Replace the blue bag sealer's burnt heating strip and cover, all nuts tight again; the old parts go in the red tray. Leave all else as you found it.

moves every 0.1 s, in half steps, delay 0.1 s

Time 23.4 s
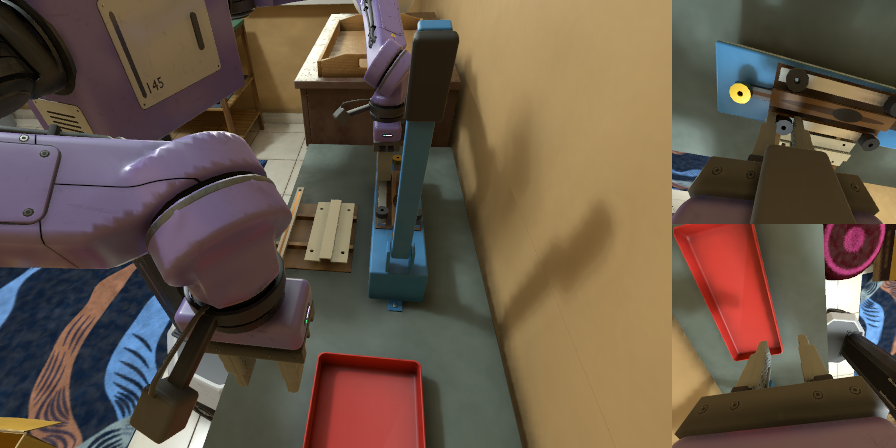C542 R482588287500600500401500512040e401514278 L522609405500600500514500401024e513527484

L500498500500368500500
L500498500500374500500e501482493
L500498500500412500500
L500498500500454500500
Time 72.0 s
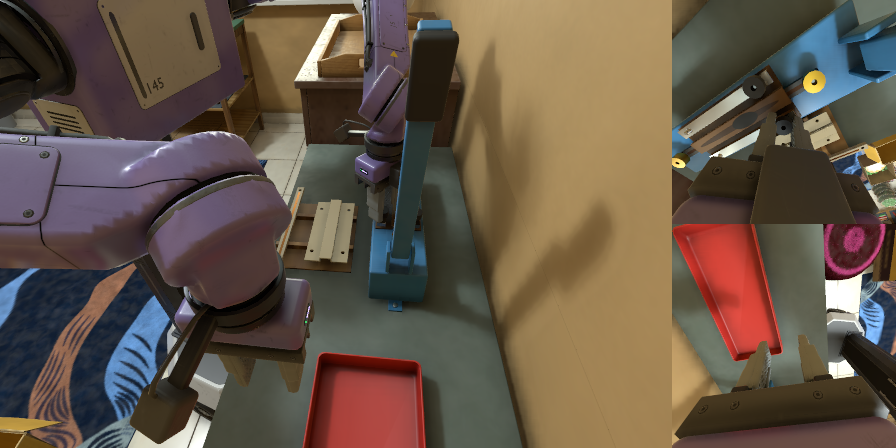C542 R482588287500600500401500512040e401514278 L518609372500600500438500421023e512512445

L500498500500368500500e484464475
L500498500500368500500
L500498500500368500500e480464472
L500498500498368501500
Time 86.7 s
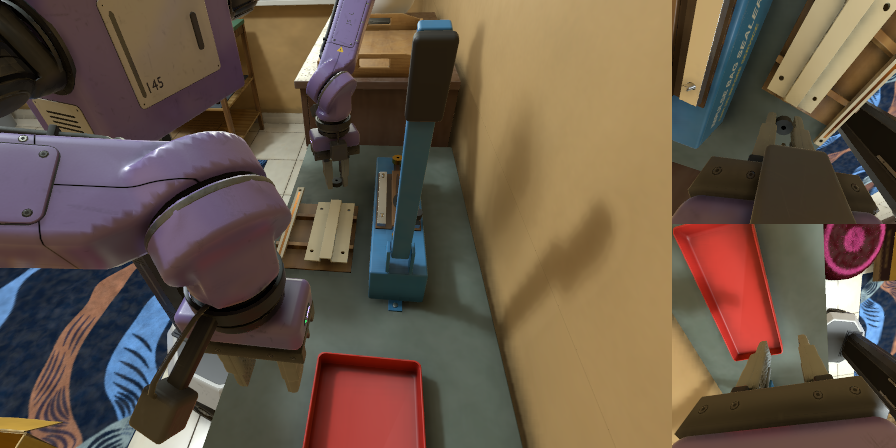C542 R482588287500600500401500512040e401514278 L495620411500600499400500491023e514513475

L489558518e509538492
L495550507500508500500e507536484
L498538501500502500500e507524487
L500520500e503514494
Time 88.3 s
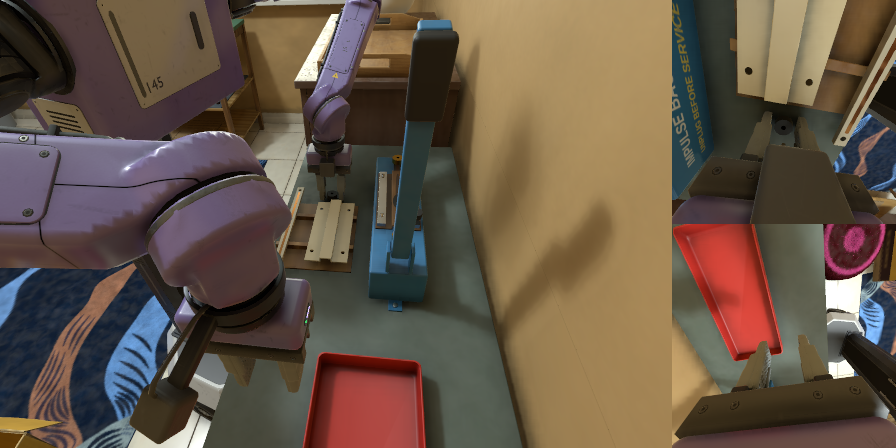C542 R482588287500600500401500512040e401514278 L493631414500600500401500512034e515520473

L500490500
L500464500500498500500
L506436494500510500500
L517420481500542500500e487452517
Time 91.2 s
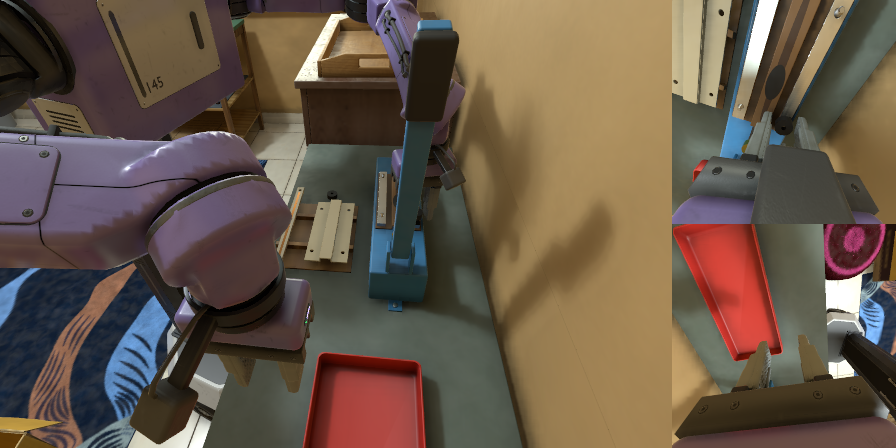C542 R482588287500600500401500512040e401514278 L534610371500600500600500510034e516532449

hold
hold
L500498500500498500500
L500498500500464500500
L500498500500420500500e500488496
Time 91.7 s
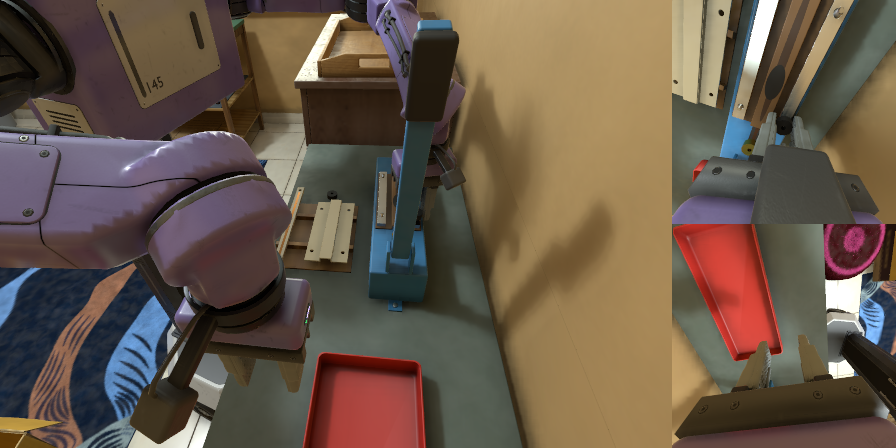C542 R482588287500600500401500512040e401514278 L534609371500600500599500511023e516532449

L500498500500384500500
L500498500500372500500
L500498500500368500500e498474492
L500498500500368500500
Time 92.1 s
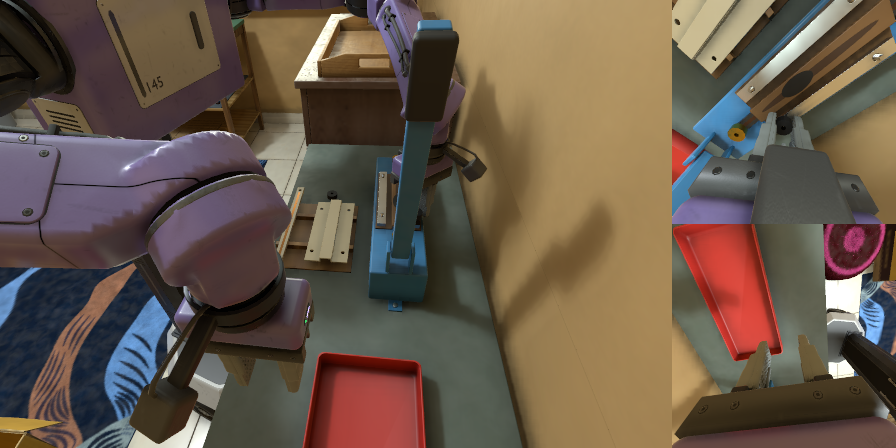C542 R482588287500600500401500512040e401514278 L534609371500600500571500570023e515527448

L500498500500368500500
L500498500500368500500e496472489
L500498500500368500500
L500498500500368500500
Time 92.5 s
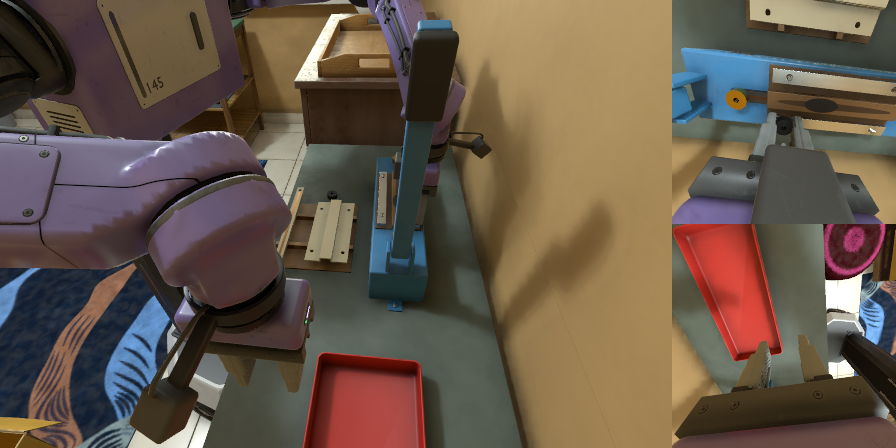C542 R482588287500600500401500512040e401514278 L534609371500600500499500600023e514523446

L500498500500368500500e492468486
L501498502500366500500
L501498502500366500500
L501498502500368500500e489468481
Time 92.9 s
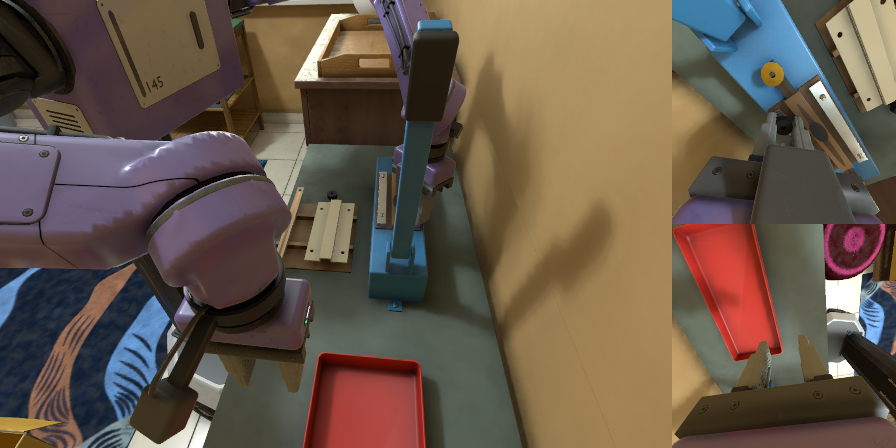C542 R482588287500600500401500512040e401514278 L534609371500600500427500568023e513517443

L501498502500368500500
L501498502500368500500e486470480
L501498502500368500500
L500498500502368499500e482470476
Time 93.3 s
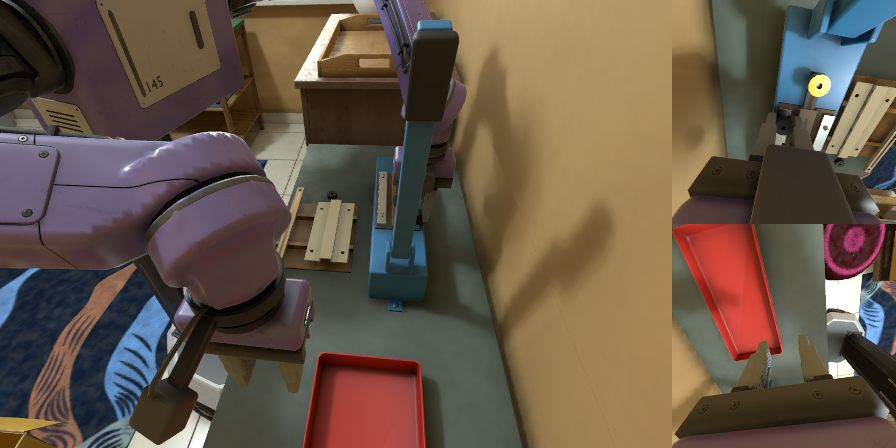C542 R482588287500600500401500512040e401514278 L534609371500600500400500494023e510511439

L500498500502368499500
L500498500500368500500
L500498500500368500500
L500498500500368500500e475472468
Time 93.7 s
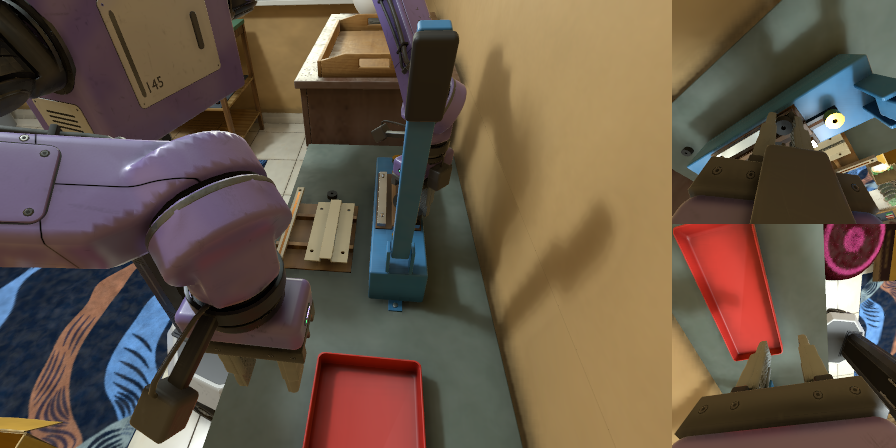C542 R482588287500600500401500512040e401514278 L534609371500600500435500424023e506506434

L500498500500368500500
L500498500500368500500
L500498500500368500500e471480466
L500498500500370500500
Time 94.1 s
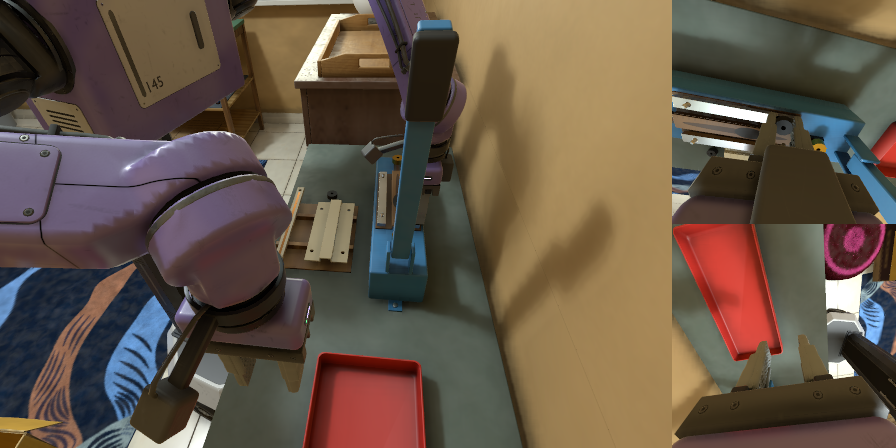C542 R482588287500600500401500512040e401514278 L534609371500600500511500401023e501502428

L500498500500404500500
L500498500500448500500
hold
hold
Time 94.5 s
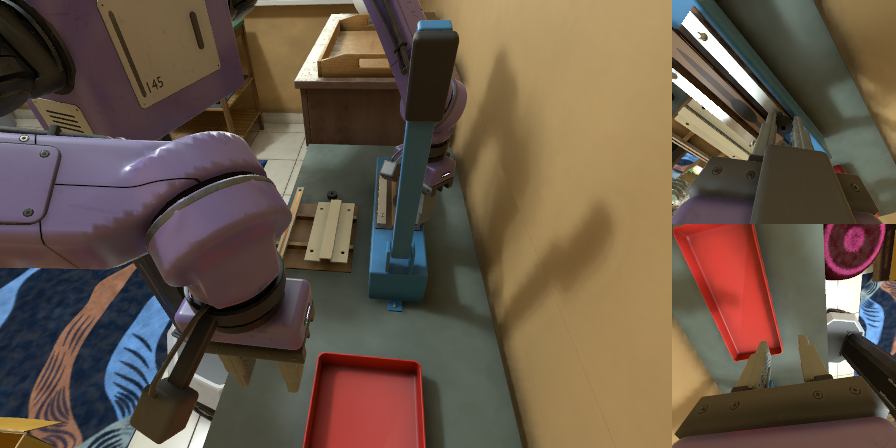C542 R482588287500600500401500512040e401514278 L534609371500600500559500419023e499500424

hold
L500498500500544500510
L500498500500590500509
L498500501500622500500e529516534
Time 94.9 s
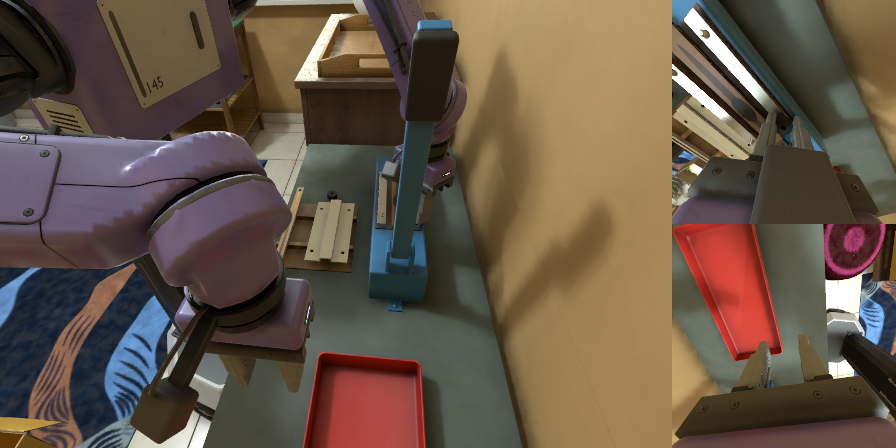C542 R482588287500600500401500512040e401514278 L534609371500600500548500412033e500501426

L499502503500630500500
L501500502500632500500e532526540
L500500500500632500500
L500500500500632500500
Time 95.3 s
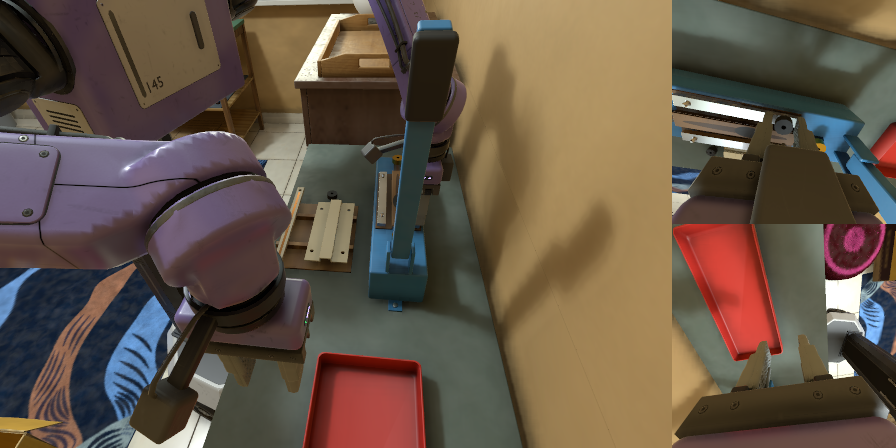C542 R482588287500600500401500512040e401514278 L534609371500600500471500404032e505505432

L500500500500632500500e524528530
L500500500500632500500
L500500500499632498500e522532531
L500500500499632498500
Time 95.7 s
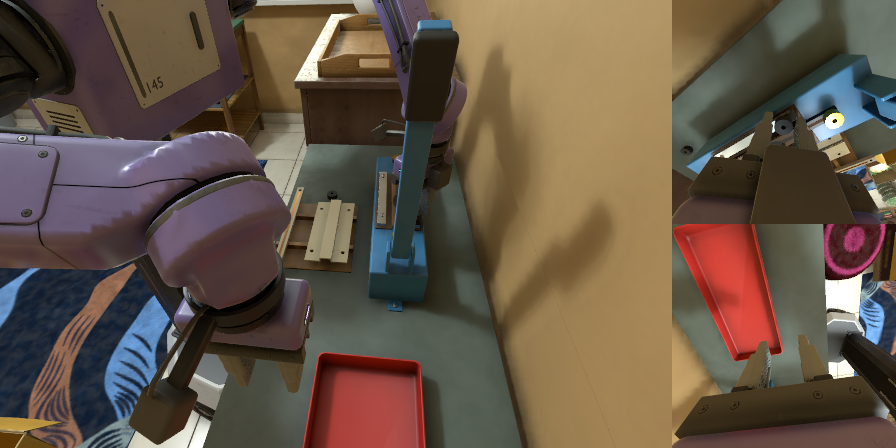C542 R482588287500600500401500512040e401514278 L534609371500600500411500455032e509510438

L498500501500632500500
L500500500502632499500e515534523
L500500500500632500500
L501500502500632500500
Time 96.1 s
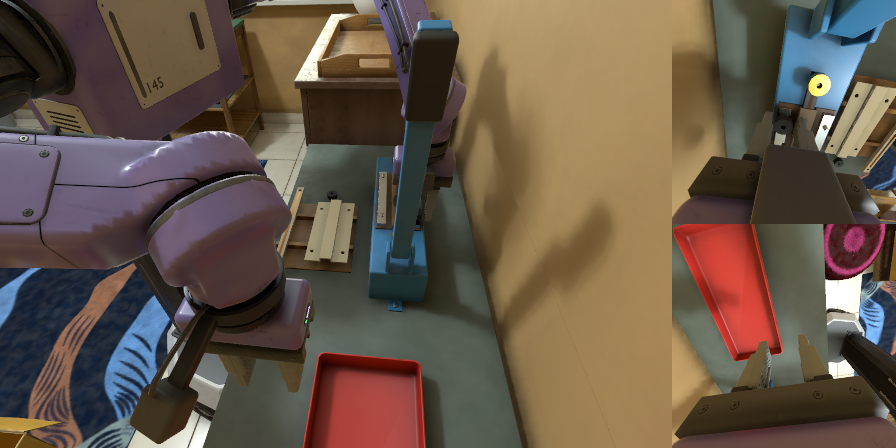C542 R482588287500600500401500512040e401514278 L534609371500600500406500533032e512516442

L501500502500632500500e510532522
L500500500499632498500
L497500499500632500500
L498500501500632500500e507530517
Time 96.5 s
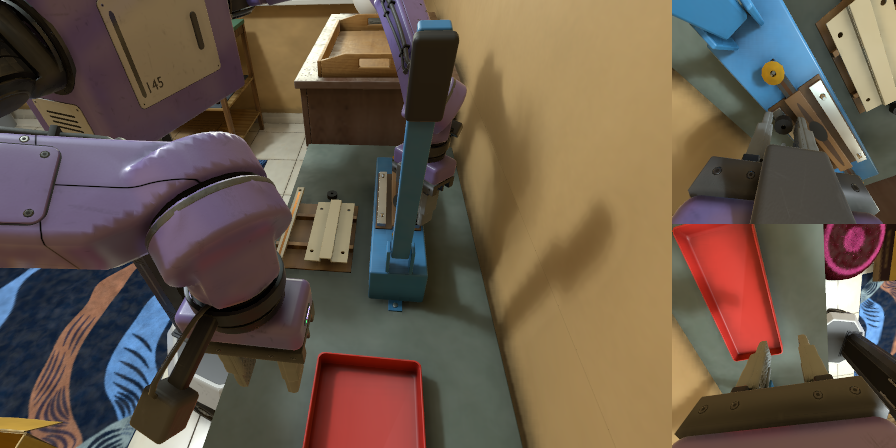C542 R482588287500600500401500512040e401514278 L534609371500600500459500591032e514521445

L500500500500632500500
L500502500500632500500e505536518
L500500500500632500500
L500500500500632500500
